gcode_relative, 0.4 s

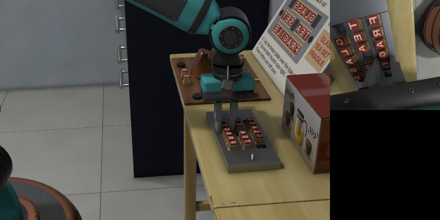R 666 13 36, 0 0 -100, -98 -19 0, 21. Camera 613 -1014 606, -7 88 -46, 100 7 -2

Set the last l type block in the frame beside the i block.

G91 G1 X0.0 Y2.1 Z16.7 A0.0 B0.0 C0.0 S20.4
